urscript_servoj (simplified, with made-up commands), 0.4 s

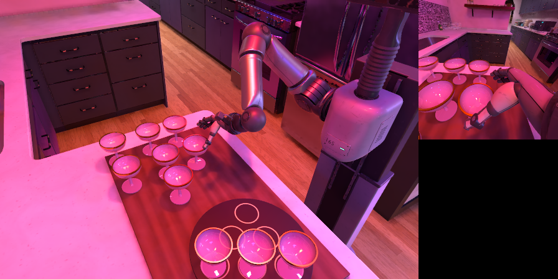R joints 149 38 31 124 81 98 15, 457 -279 1053, 63 -33 -71, -46 -89 0, 81, tips 13 -19 99, 18 97 100, 3 98 101, -11 98 97. Torso joints 750. Base. Camera 869 309 1623, -47 -62 -63, -80 60 0
servoj([2.6018, 0.6673, 0.5361, 2.1630, 1.4145, 1.7049, 0.2682])
rq_move(0)
set_thumb([0.013, -0.019, 0.099])
set_index([0.018, 0.097, 0.100])
set_middle([0.003, 0.098, 0.101])
set_ring([-0.011, 0.098, 0.097])
set_torso([0.750])
set_base([0.000, 0.000, 0.0000])

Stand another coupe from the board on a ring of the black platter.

servoj([2.4764, 0.6421, 0.4983, 2.0987, 1.3342, 1.6303, 0.3187])
set_thumb([0.013, -0.014, 0.102])
set_index([0.018, 0.092, 0.103])
set_middle([0.003, 0.093, 0.104])
set_ring([-0.011, 0.094, 0.099])
